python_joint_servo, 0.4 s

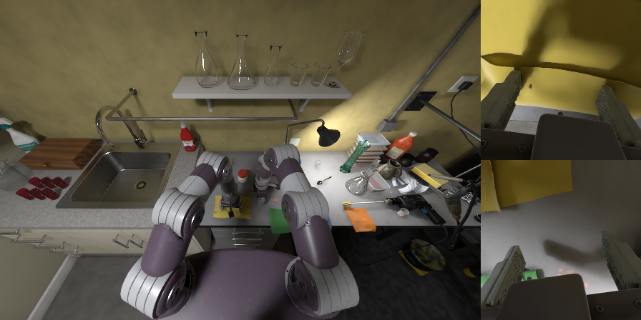R joints -10 66 8 86 0 20 -80, 489 -114 850, 0 0 -100, 100 0 0, 94. L joints -21 56 29 83 0 12 15, 421 48 831, 0 0 -100, -10 -99 0, 92. Torso joints 820. Base. Head 0 48. Camera 23 -1 1694, 67 0 -75, 0 -100 0
right.servo_j([-0.174, 1.158, 0.136, 1.496, 0.000, 0.353, -1.401])
right.gripper.move(0.094)
left.servo_j([-0.372, 0.973, 0.509, 1.442, 0.004, 0.214, 0.263])
left.gripper.move(0.092)
torso.move(0.820)
base.move(0.000, 0.000, 0.000)
head.move(-0.002, 0.838)

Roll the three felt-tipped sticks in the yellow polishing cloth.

right.servo_j([-0.173, 1.159, 0.135, 1.495, 0.000, 0.354, -1.402])
left.servo_j([-0.382, 0.961, 0.527, 1.465, 0.002, 0.182, 0.274])
